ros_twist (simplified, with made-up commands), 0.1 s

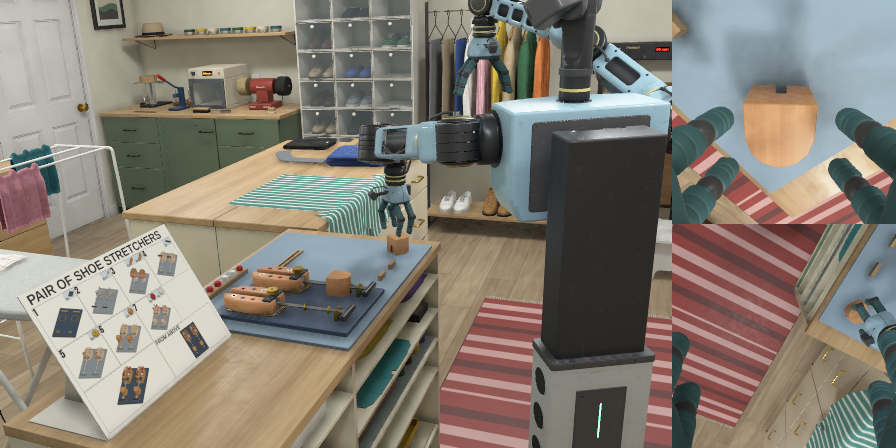R 463 58 1368, 1 1 -100, 0 100 1, 112, tips 19 -66 131, 19 66 131, -19 66 131, -19 -66 131. L 560 284 966, 1 0 -100, 92 39 1, 61, tips 19 39 131, 19 -38 131, -19 -38 131, -19 38 131. Base. Camera -1326 604 1605, 95 -7 -31, -9 -99 -5

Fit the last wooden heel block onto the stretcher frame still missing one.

right_twist: {linear: {x: 0.000, y: 0.000, z: 0.000}, angular: {x: 0.00, y: 0.00, z: 0.00}}
right_gripper: {position: 0.112}
right_thumb: {thumb_x: 0.000, thumb_y: 0.000, thumb_z: 0.000}
right_index: {index_x: 0.000, index_y: 0.000, index_z: 0.000}
right_middle: {middle_x: 0.000, middle_y: 0.000, middle_z: 0.000}
right_ring: {ring_x: 0.000, ring_y: 0.000, ring_z: 0.000}
left_twist: {linear: {x: -0.005, y: -0.014, z: -0.036}, angular: {x: -0.02, y: -0.03, z: -0.08}}
left_gripper: {position: 0.062}
left_thumb: {thumb_x: 0.000, thumb_y: 0.000, thumb_z: 0.000}
left_index: {index_x: 0.000, index_y: 0.000, index_z: 0.000}
left_middle: {middle_x: 0.000, middle_y: 0.000, middle_z: 0.000}
left_ring: {ring_x: 0.000, ring_y: 0.000, ring_z: 0.000}
cmd_vel: {linear: {x: 0.000, y: 0.000}, angular: {z: 0.00}}
